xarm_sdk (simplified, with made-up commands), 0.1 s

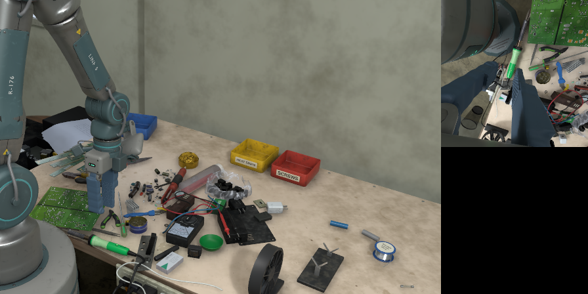R 251 180 874, -5 -6 -100, 62 78 -7, 32. Camera 188 -929 1590, 26 85 -45, 96 -27 6
arm.set_servo_cartesian([250.7, 179.6, 874.3, -175.7, -0.2, 141.5])
arm.set_gripper_position(306)

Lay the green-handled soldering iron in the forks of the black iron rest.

arm.set_servo_cartesian([250.6, 179.2, 853.2, -175.7, -0.2, 141.5])
